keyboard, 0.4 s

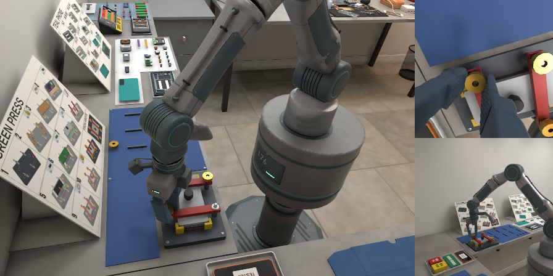R -46 597 459, 2 100 4, 35 -4 94, 25. Base. Camera 657, 4 64 77, 100 -6 0

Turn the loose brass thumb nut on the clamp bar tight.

> d5 s9 e42 x8
